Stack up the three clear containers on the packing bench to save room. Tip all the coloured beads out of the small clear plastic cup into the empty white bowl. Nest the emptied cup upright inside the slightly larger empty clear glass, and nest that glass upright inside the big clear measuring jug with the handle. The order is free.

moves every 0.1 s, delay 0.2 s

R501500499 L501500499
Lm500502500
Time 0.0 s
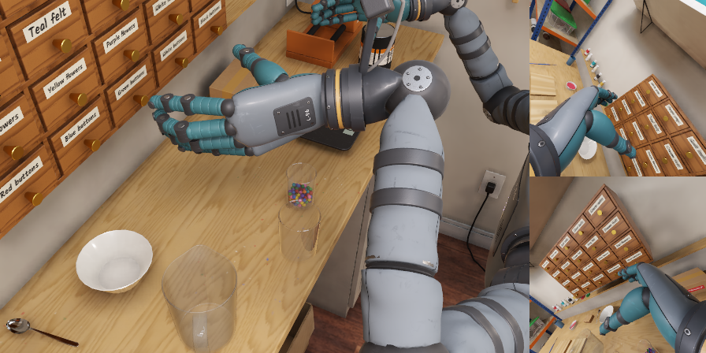C544 R536629481433519428426485565096t515488623i521606624m504606625r487607622l472604602e624678484 L484587381430514570570489571096t515512623i521394624m504394625r487393622l472396602e530613310

Li498500500m500519499r500511501l500502501
R501499499 Li496500500m500544485r500542494l502524507
Li495500500m502555462r502563467l506554496
Lm502540457r503550448l507561468
Li498500500m502517470l505538455
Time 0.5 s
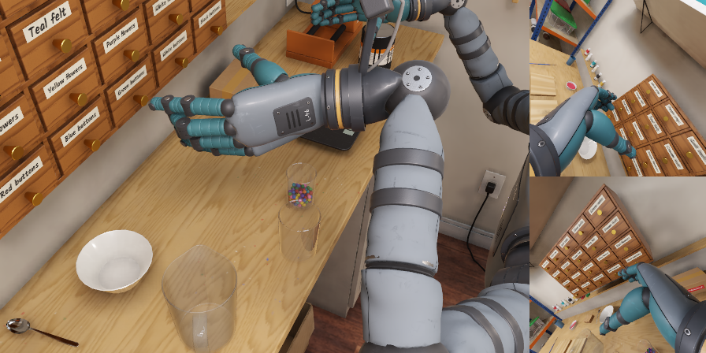C544 R536629481433519428426486565096t515488623i521606624m504606625r487607622l472604602e624678484 L484587381430514570570489571091t515512623i519394624m504417622r487411622l472403606e530613310

Ll501511465
Lm500501494l500500486
Li500501500m500500495r500499495l500498494
L505507504499500499500t500495501i500504501
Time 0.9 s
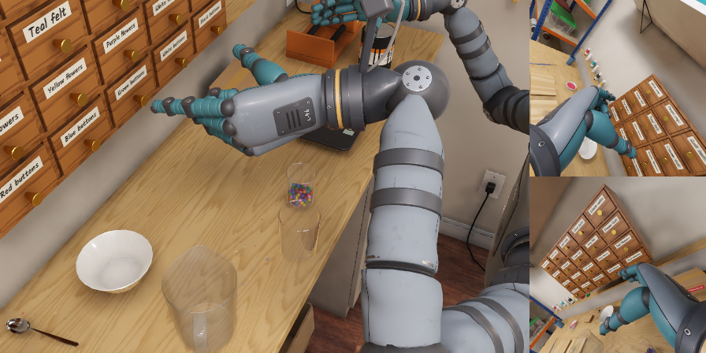C544 R536628481433519428426486565096t515488623i521606624m504606625r487607622l472604602e624678484 L484587381430514570570489571072t515512623i515395624m506457579r490461571l478462564e530613310

L510519513497500498500i500505501
L515531522495501497500t500495501i500505501r500500499
L518538527494501496500t500496501i500506501
L520541529494500495500t500498500i500502500e492491524
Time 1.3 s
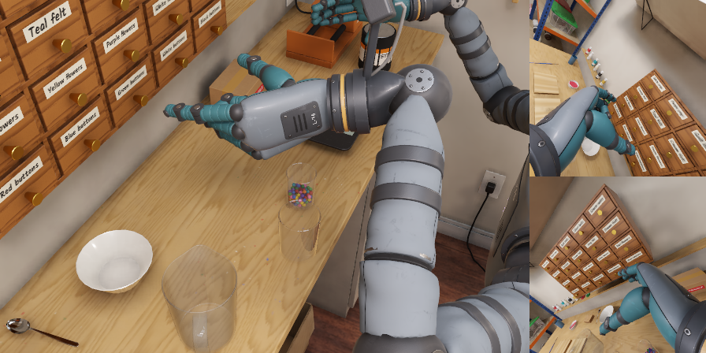C544 R536628481433519428426485565096t515488623i521606624m504606625r487607622l472604602e624677484 L487593385431518570569490571065t515508624i516399625m506456574r490459566l479461560e529613311

L521542530494501495500e498482525
L521542530494501495500e505474527
L521542529493501495500e509470532
L520541529493501495500e512470537
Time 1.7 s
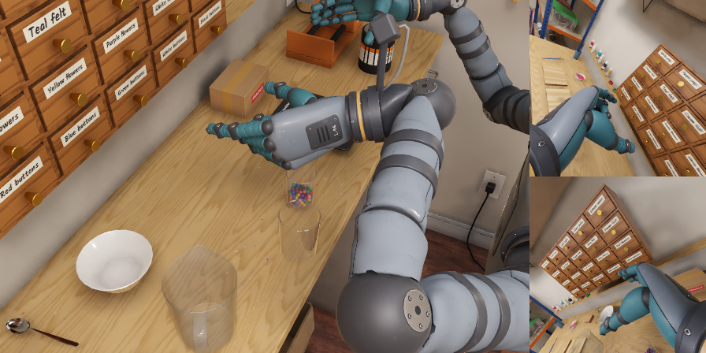C544 R536628481433519428426486565096t515488623i521606624m504606625r487607622l472604602e624677484 L495612398433529569570492571060t515505624i516402625m506456574r490460566l479461560e527609321

L520542529493501494500e511476543
L520542528494501494500e507486548
L520542528494501495500e506492551
L519542529493501495500e504501553
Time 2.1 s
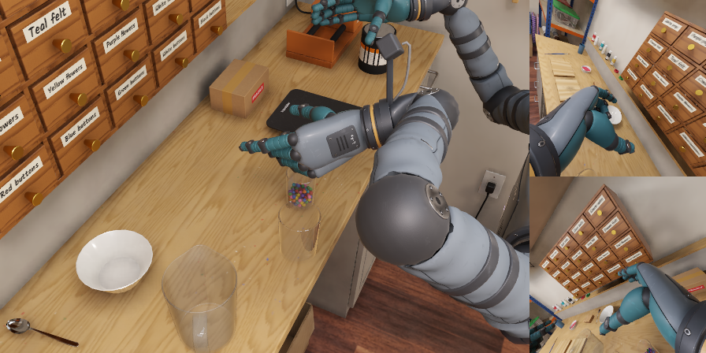C544 R536629481433519428426486565096t515488623i521606624m504606625r487607622l472604602e624678484 L504631412436541565570494571061t515505624i516402625m506456574r490460566l479461560e531596337

L519542529493501495500e502510553
L520542529494501495500
L520542529494501495500
L520542528494501494500e494538545
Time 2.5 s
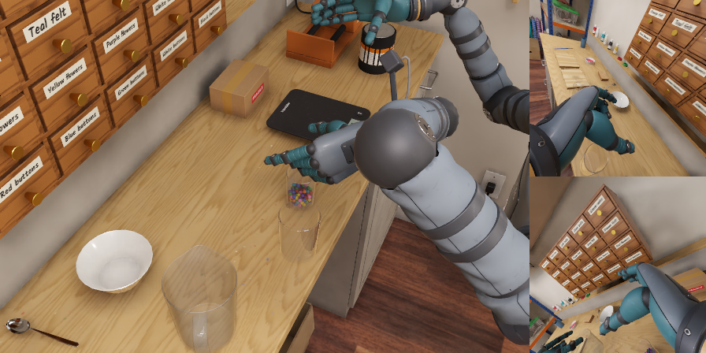C544 R536629481433519428426486565096t515488623i521606624m504606625r487607622l472604602e624678484 L513651425440551561570497571061t515505624i516402625m506456574r490460566l479461560e534596361

L520542529494501495500e487554540
L518541528494501495500e491559536
L518539527494501495500e498556531
L517534523495501496500e503548524
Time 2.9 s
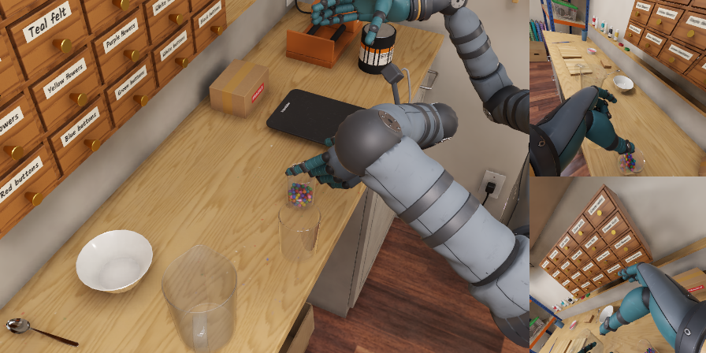C544 R536629481433519428426486565096t515488623i521606624m504606625r487607622l472604602e624677484 L522670438445562556570498571061t515505624i516402625m506456574r490460566l479461560e532612381

L514529519496501497500e507541519
L511522514497501498500e507533513
L508516510498501498500e506524509
L505509506e505513506
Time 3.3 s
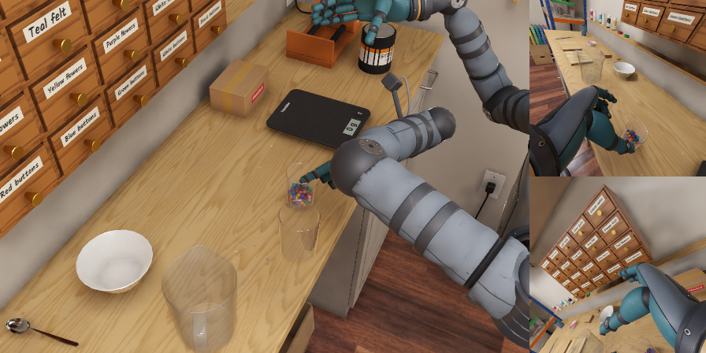C544 R536629481433519428426485565096t515488623i521606624m504606625r487607622l472604602e624678485 L528685448449569551571500571061t515505624i516402625m506456574r490460566l479461560e533633392

L502503501e502505502
hold
L500499498500500500500
hold
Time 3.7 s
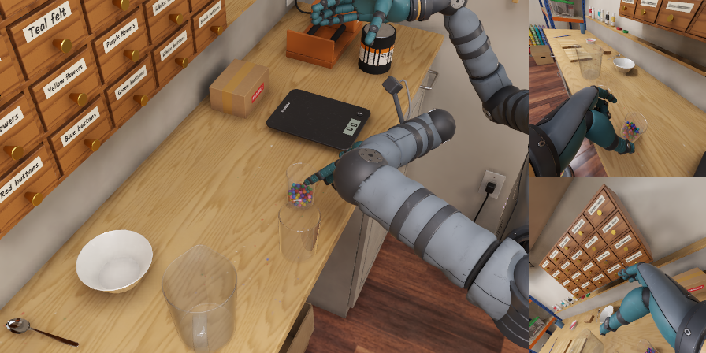C544 R536629481433519428426485565096t515488623i521606624m504606625r487607622l472604602e624678485 L530689451450571550571500570061t515505624i516402625m506456574r490460566l479461560e535640395

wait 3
L501499498
L501499497
hold
hold
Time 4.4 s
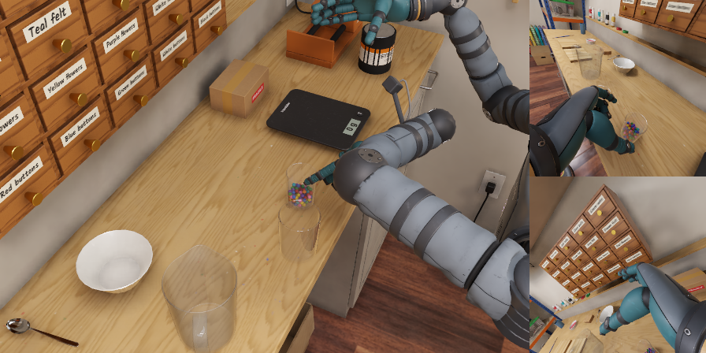C544 R536629481433519428426486565096t515488623i521606624m504606625r487607622l472604602e623678485 L530688451450571550571500570061t515505624i516402625m506456574r490460566l479461560e535640395

L500501500t500498500i500501500
L495507504
Re499500499 L490513508t500496500i500504500e501516501
L487518510i500504501e501526500
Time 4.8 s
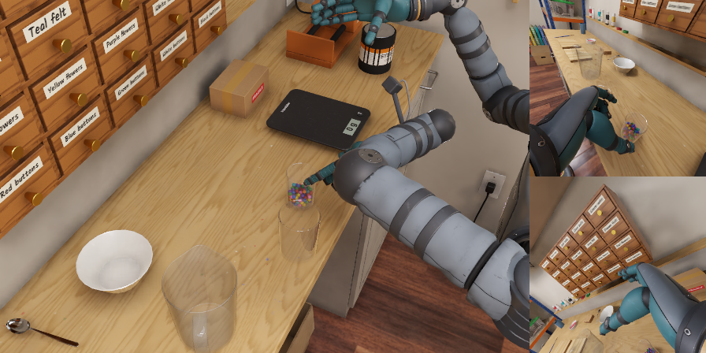C544 R536629481433519428426486565096t515488623i521606624m504606625r487607622l472604602e623678485 L530688451450571550571500570060t515505624i516403625m506456574r490460566l479461560e535640395

L485520511t500491501i500510501m500500498r500500499l500500499e502528499
L487518510t500497500i500503500m501500500r499500500e504524500
L489515509t500493500i500506500m500500499r500500499e505519501
L492511507t499502500i499496500m500500501r500500501l501500500e505515501
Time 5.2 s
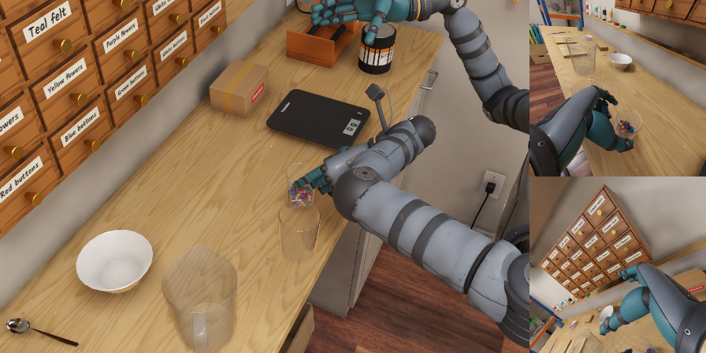C544 R536629481433519428426486565096t515488623i521606624m504606625r487607622l472604602e623677484 L524697456450571550571500570049t515498625i516411626m506456573r490460566l478460559e535649395

L495507504i499497500e504510501
L498504500
Lt500501500
hold
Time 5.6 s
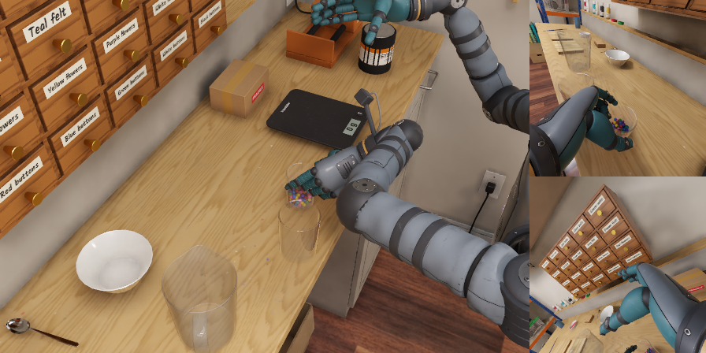C544 R536629481433519428426486565096t515488623i521606624m504606625r487607622l472604602e623677484 L520702460450571550571500570051t515498625i515408626m506456574r490460566l479460559e537656395

L500499499t500499500i500501500
Lt500497500i500503500
hold
Lt500497500i500503500
Lt500497500i500503500
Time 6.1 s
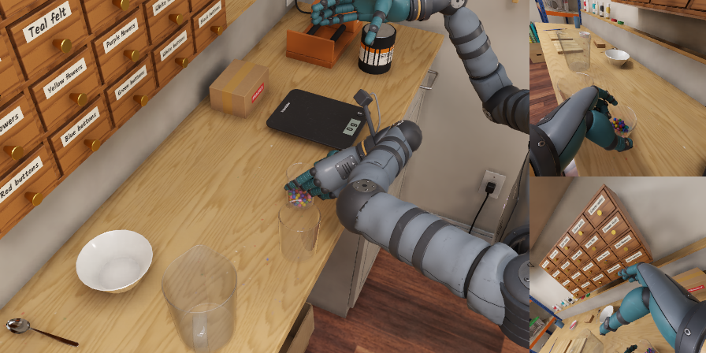C544 R536629481433519428426486565096t515488623i521606624m504606625r487607622l472604602e623677484 L520702460450571550571500570049t515497625i515410626m506456574r490460566l479460559e537656395

Lt500497500i500503500
Lt500497500i500503500
Lt500497500i500503500
Lt500497500i500503500
Lt500497500i500503500
Li500499500
Lt501500500i500502500
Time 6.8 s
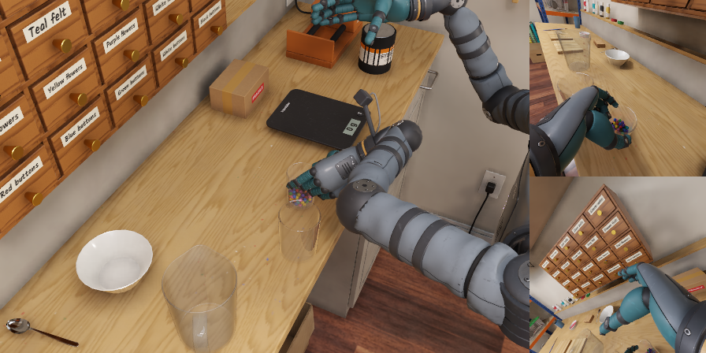C544 R536629481433519428426486565096t515488623i521606624m504606625r487607622l472604602e623677484 L520702460450571550571500570040t515491625i515415626m506456574r490460566l479460559e537656395

Lt501493500i501509500m500500498r500500498l500500499
Lt501486499i502516499m500500497r500500497l500500497
Lt501483498i502517498m500500497r500500497
Lt500482498i501517498m500500497r500500497l501500497
Lt501482498i501517498m500500497r500500497
Lm500500497r500500497l500500498
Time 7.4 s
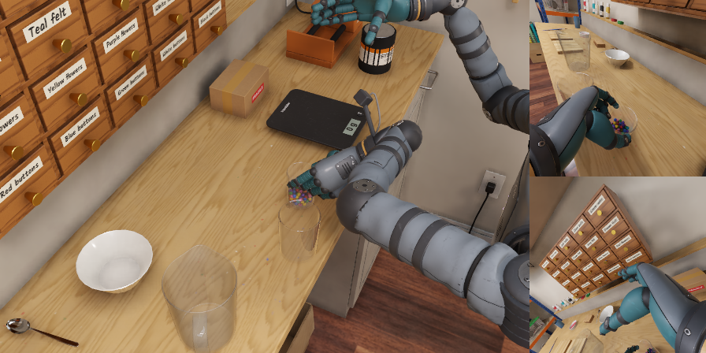C544 R536629481433519428426486565096t515488623i521606624m504606625r487607622l472604602e623678484 L520702460450571550571500570038t515490625i515418626m506456571r490460564l479460557e537656395

Lm500500497r500500497l500500498
hold
Lm500500497r500499497l500499498
hold
Lm500500497l500499498
Lm500499498r500499499
hold
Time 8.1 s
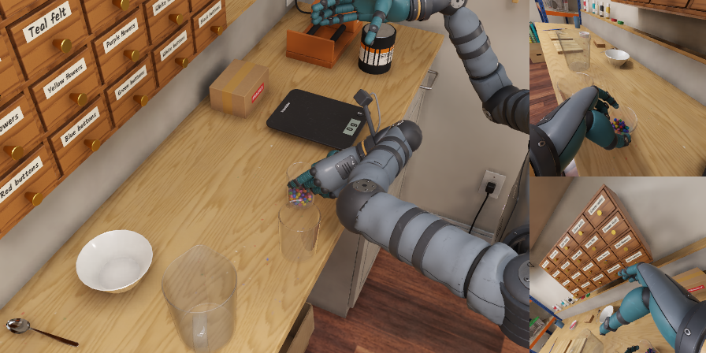C544 R536629481433519428426486565096t515488623i521606624m504606625r487607622l472604602e623677484 L520702460450571550571500570038t515490625i515418626m506456565r490459558l479459552e537656395

L501497498
L500486498r499499499l500499499
L496474496499500500500
L482474488496501501500
L469480480493503501500
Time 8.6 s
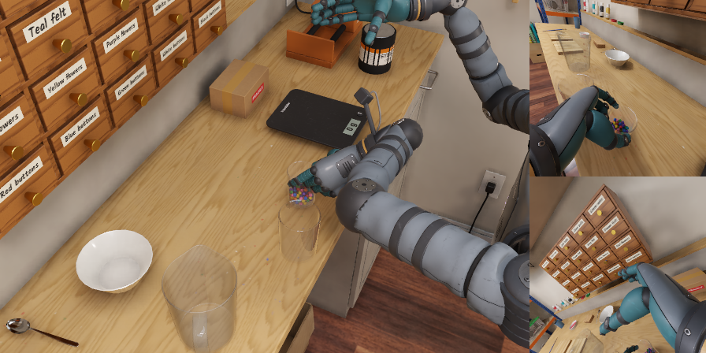C544 R536629481433519428426486565096t515488623i521606624m504606625r487607622l472604602e623678484 L520699460450571550571500570038t515490625i515418626m506455563r490458557l478459551e537655395

L462485476492503501500
L461488475492503501500
L461489475491503501500
Re499500500 L461489474491503501500e485480477
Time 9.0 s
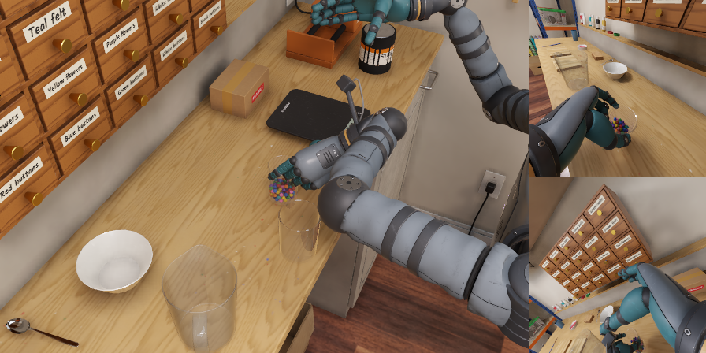C544 R536629481433519428426486565096t515488623i521606624m504606625r487607622l472604602e623677484 L508690453451575545573507567038t515490625i515418626m506455563r490458556l478458551e528647388

L461490474491503502500
L461490474492503502500
L461491473492503501500
L461491473492503501500
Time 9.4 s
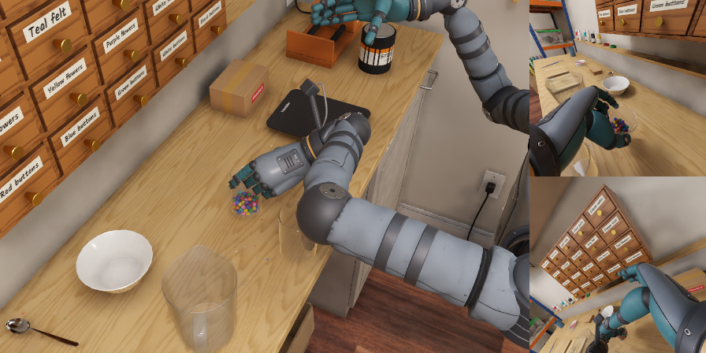C544 R536629481433519428426486565096t515488623i521606624m504606625r487607622l472604602e624678484 L490686442452579537576518562038t515490625i515418626m506455563r490458556l478458551e521639376

L461492473492502501500
L461493473492502502500
L462495473491503502500
L461496473491503501500
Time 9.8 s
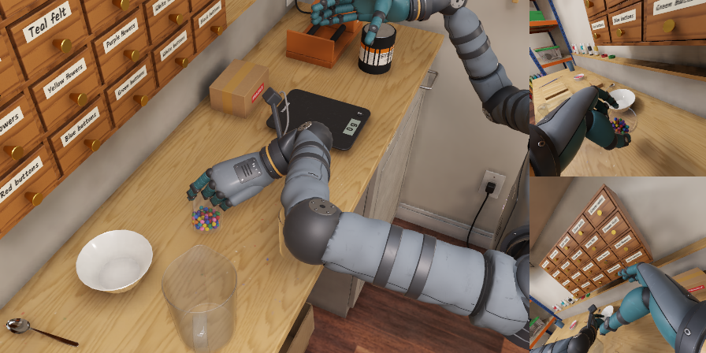C544 R536628481433519428426486565096t515488623i521606624m504606625r487607622l472604602e624678484 L473683431452583529579526556038t515490625i515418626m506455563r490458556l478458551e516635365

L461498473492503501500
L461499472492503501500
L462501473492503502500
L463503474493502502500
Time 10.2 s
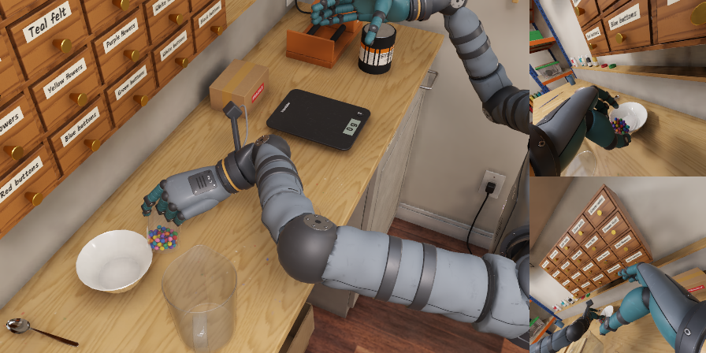C544 R536629481433519428426486565096t515488623i521606624m504606625r487607622l472604602e624678484 L455682419452585520581534548038t515490625i515418626m506455563r490458556l478458551e514633358

L467506477494502501500
L471506479494502501500
L477505483495502501500
L484504488496502501500
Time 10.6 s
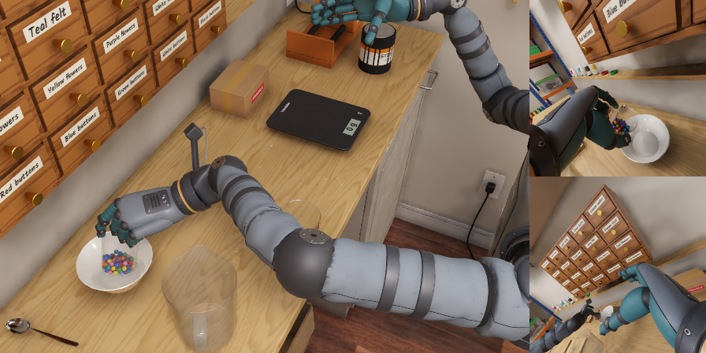C544 R536629481433519428426486565096t515488623i521606624m504606625r487607622l472604602e624678484 L438683408451586512582541541038t515490625i515418626m506455563r490458556l478458551e514635354

L492502493
hold
hold
hold
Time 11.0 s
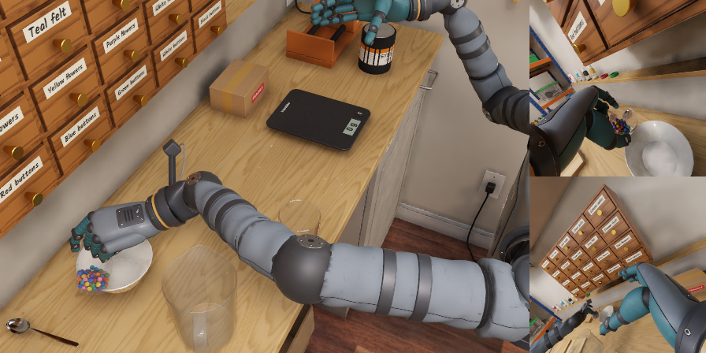C544 R536628481433519428426486565096t515488623i521606624m504606625r487607622l472604602e624678484 L430685403451587508582544536038t515490625i515418626m506455563r490458556l478458551e513638354

hold
hold
L502500499
hold
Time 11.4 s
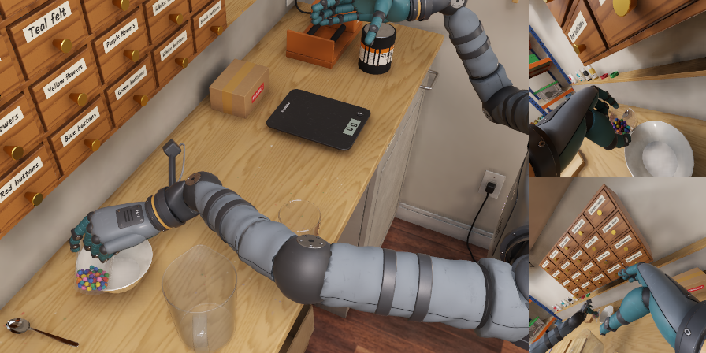C544 R536629481433519428426486565096t515488623i521606624m504606625r487607622l472604602e624678484 L430685403450586508582544536038t515490625i515418626m506455563r490458556l478458551e513638354

hold
hold
L500500498496501501500
L499502498491502502500
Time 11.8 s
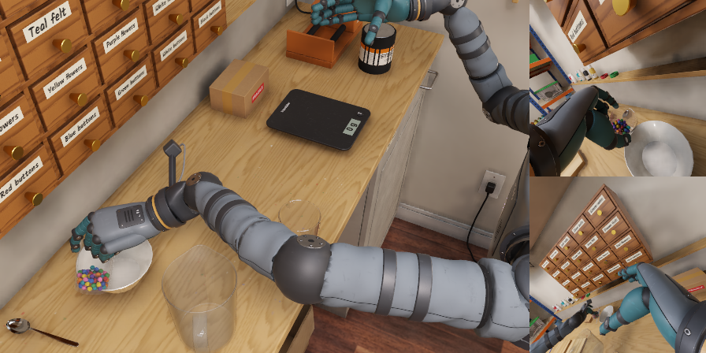C544 R536628481433519428426486565096t515488623i521606624m504606625r487607622l472604602e624678484 L430686403450586508582544536038t515490625i515418626m506455563r490458556l478458551e513638354

L499505498488503502500
L499508498486504502500
L500510499485504503500
L501510501485504503500
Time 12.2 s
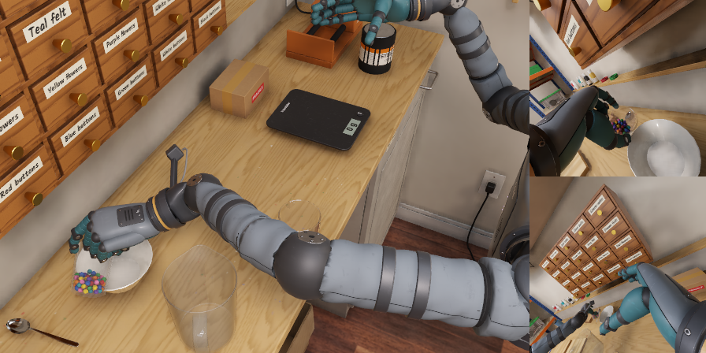C544 R536628481433519428426486565096t515488623i521606624m504606625r487607622l472604602e624678484 L429687402449586500582549529038t515490625i515418626m506455563r490458556l478458551e514639357

L502508502485503502500
L502505504485503502500
L502504504485504503500
L502505504485504503500
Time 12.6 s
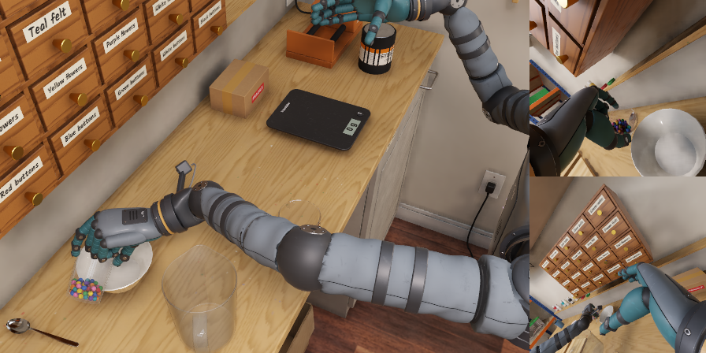C544 R536628481433519428426486565096t515488623i521606624m504606625r487607622l472604602e624678484 L428691403445582483581557511038t515490625i515418626m506455563r490458556l478458551e515642363

L502505504485504503500
L503506504485504502500
L503506503486504502500
L503506503486504503500
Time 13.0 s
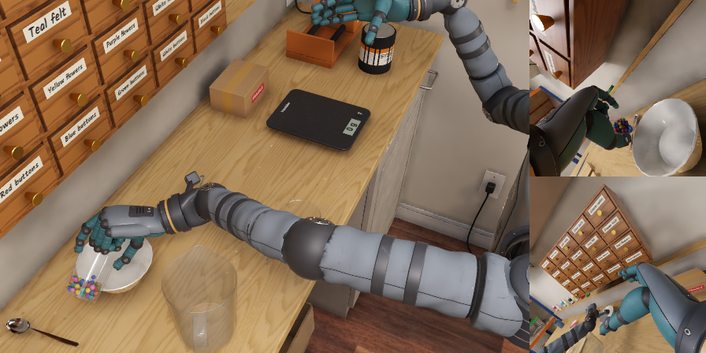C544 R536628481433519428426486565096t515488623i521606624m504606625r487607622l472604602e624678484 L428694405440574468579561493038t515490625i515418626m506455563r490458556l478458551e517646369

L503505502487503503500
L503505502487503502500
L503503503487503502500
L503502503486504502500
